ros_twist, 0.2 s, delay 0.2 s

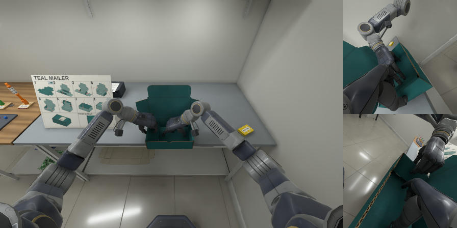R 527 -9 812, 8 1 -100, 2 100 1, 74, tips 15 -15 122, 15 105 124, 6 43 74, -10 40 66, -22 39 59. L 519 107 856, 15 -10 -98, -5 99 -11, 19, tips 15 -19 124, 16 -62 124, 6 -43 72, -10 -40 64, -22 -40 58. Base. Camera 110 1 1397, 71 0 -71, 1 -100 0

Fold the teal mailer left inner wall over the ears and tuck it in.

right_twist: {linear: {x: 0.000, y: 0.000, z: 0.000}, angular: {x: 0.00, y: 0.00, z: 0.00}}
right_gripper: {position: 0.059}
right_thumb: {thumb_x: 0.000, thumb_y: 0.000, thumb_z: 0.000}
right_index: {index_x: 0.000, index_y: 0.000, index_z: 0.000}
right_middle: {middle_x: 0.000, middle_y: 0.000, middle_z: 0.000}
right_ring: {ring_x: 0.000, ring_y: 0.000, ring_z: 0.000}
right_little: {little_x: 0.000, little_y: 0.000, little_z: 0.000}
left_twist: {linear: {x: 0.000, y: 0.011, z: -0.022}, angular: {x: 0.61, y: 0.02, z: 0.02}}
left_gripper: {position: 0.000}
left_thumb: {thumb_x: 0.001, thumb_y: -0.023, thumb_z: -0.003}
left_index: {index_x: -0.001, index_y: 0.009, index_z: 0.002}
left_middle: {middle_x: 0.000, middle_y: 0.000, middle_z: 0.000}
left_ring: {ring_x: 0.000, ring_y: 0.000, ring_z: 0.000}
left_little: {little_x: 0.003, little_y: 0.001, little_z: -0.007}
cmd_vel: {linear: {x: 0.000, y: 0.000}, angular: {z: 0.00}}
